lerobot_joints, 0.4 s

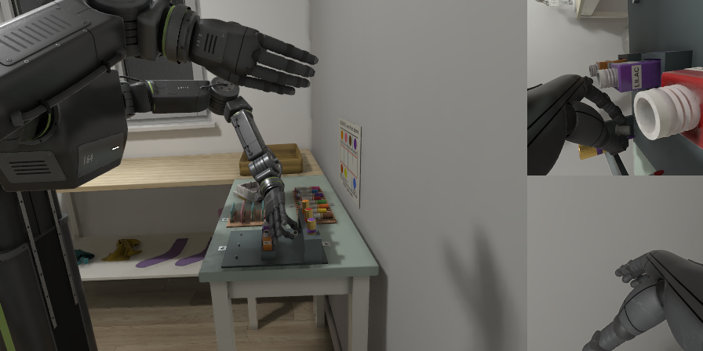R joints 61 71 -33 134 -132 72 -32, 522 -240 435, 72 66 -20, 60 -74 -29, 81, tips 13 -10 103, 18 89 104, 3 90 105, -11 90 102, -24 88 86. L joints 93 31 -133 94 47 11 -23, 537 36 46, 65 -30 -70, 42 91 0, 49, tips 8 -26 105, 18 -47 105, 3 -129 86, -15 -125 78, -33 -106 68. Torso joints 709. Base. Camera 508 -695 398, -4 96 -27, 100 3 -6
{"right_j1.pos": 60.7, "right_j2.pos": 70.8, "right_j3.pos": -33.0, "right_j4.pos": 133.8, "right_j5.pos": -132.0, "right_j6.pos": 72.0, "right_j7.pos": -32.1, "right_grip.pos": 100, "right_thumb_x.pos": 12.5, "right_thumb_y.pos": -10.4, "right_thumb_z.pos": 103.3, "right_index_x.pos": 17.8, "right_index_y.pos": 89.0, "right_index_z.pos": 104.3, "right_middle_x.pos": 3.3, "right_middle_y.pos": 89.6, "right_middle_z.pos": 105.3, "right_ring_x.pos": -10.6, "right_ring_y.pos": 89.9, "right_ring_z.pos": 102.2, "right_little_x.pos": -23.6, "right_little_y.pos": 87.9, "right_little_z.pos": 85.8, "left_j1.pos": 92.6, "left_j2.pos": 31.4, "left_j3.pos": -133.3, "left_j4.pos": 94.4, "left_j5.pos": 46.6, "left_j6.pos": 10.5, "left_j7.pos": -22.6, "left_grip.pos": 61, "left_thumb_x.pos": 8.0, "left_thumb_y.pos": -26.3, "left_thumb_z.pos": 105.3, "left_index_x.pos": 17.8, "left_index_y.pos": -46.6, "left_index_z.pos": 104.9, "left_middle_x.pos": 3.5, "left_middle_y.pos": -128.8, "left_middle_z.pos": 85.7, "left_ring_x.pos": -14.9, "left_ring_y.pos": -125.1, "left_ring_z.pos": 77.9, "left_little_x.pos": -33.0, "left_little_y.pos": -106.3, "left_little_z.pos": 68.0, "t1.pos": 709.3, "forward.pos": 0.0, "left.pos": 0.0, "turn_left.pos": 0.0}

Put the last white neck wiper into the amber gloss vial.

{"right_j1.pos": 60.7, "right_j2.pos": 70.8, "right_j3.pos": -33.0, "right_j4.pos": 133.6, "right_j5.pos": -132.0, "right_j6.pos": 71.8, "right_j7.pos": -32.1, "right_grip.pos": 100, "right_thumb_x.pos": 12.5, "right_thumb_y.pos": -10.3, "right_thumb_z.pos": 103.3, "right_index_x.pos": 17.8, "right_index_y.pos": 89.0, "right_index_z.pos": 104.3, "right_middle_x.pos": 3.3, "right_middle_y.pos": 89.6, "right_middle_z.pos": 105.3, "right_ring_x.pos": -10.6, "right_ring_y.pos": 89.9, "right_ring_z.pos": 102.2, "right_little_x.pos": -23.6, "right_little_y.pos": 87.8, "right_little_z.pos": 85.8, "left_j1.pos": 82.5, "left_j2.pos": 43.3, "left_j3.pos": -114.8, "left_j4.pos": 108.2, "left_j5.pos": 44.0, "left_j6.pos": -7.5, "left_j7.pos": -26.6, "left_grip.pos": 60, "left_thumb_x.pos": 9.5, "left_thumb_y.pos": -26.8, "left_thumb_z.pos": 105.8, "left_index_x.pos": 17.7, "left_index_y.pos": -46.9, "left_index_z.pos": 105.2, "left_middle_x.pos": 3.5, "left_middle_y.pos": -129.0, "left_middle_z.pos": 86.0, "left_ring_x.pos": -14.8, "left_ring_y.pos": -125.4, "left_ring_z.pos": 77.9, "left_little_x.pos": -33.5, "left_little_y.pos": -106.2, "left_little_z.pos": 68.5, "t1.pos": 709.3, "forward.pos": -0.1, "left.pos": 0.1, "turn_left.pos": 0.0}
